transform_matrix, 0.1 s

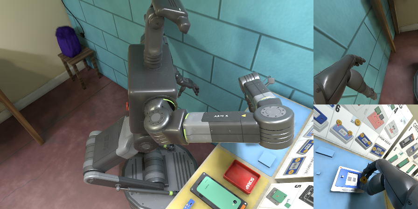R 461 -145 851, 0 0 -100, 41 -91 0, 17, tips 15 28 124, 24 60 125, 6 60 125, -10 43 56, -22 42 51. L 238 324 611, 0 0 -100, -100 0 0, 96, tips 15 12 123, 21 -106 124, 4 -106 125, -13 -107 122, -28 -104 102. Base. Camera 51 -672 1688, -1 66 -75, 99 -8 -9
right matrix: 0.913 0.407 -0.005 0.461 0.407 -0.914 0.001 -0.145 -0.004 -0.002 -1.000 0.851; gripper: 0.017; thumb: 0.015 0.028 0.124; index: 0.024 0.060 0.125; middle: 0.006 0.060 0.125; ring: -0.010 0.043 0.056; little: -0.022 0.042 0.051
left matrix: 0.001 -1.000 -0.001 0.238 -1.000 -0.001 -0.002 0.324 0.002 0.001 -1.000 0.611; gripper: 0.096; thumb: 0.015 0.012 0.123; index: 0.021 -0.106 0.124; middle: 0.004 -0.106 0.125; ring: -0.013 -0.107 0.122; little: -0.028 -0.104 0.102
base: 0.000 0.000 0.000

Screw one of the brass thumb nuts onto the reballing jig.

right matrix: 0.829 0.559 -0.005 0.460 0.559 -0.829 -0.001 -0.145 -0.005 -0.002 -1.000 0.850; gripper: 0.019; thumb: 0.015 0.027 0.124; index: 0.024 0.062 0.125; middle: 0.006 0.062 0.125
left matrix: 0.001 -1.000 -0.001 0.238 -1.000 -0.001 -0.003 0.325 0.003 0.001 -1.000 0.610
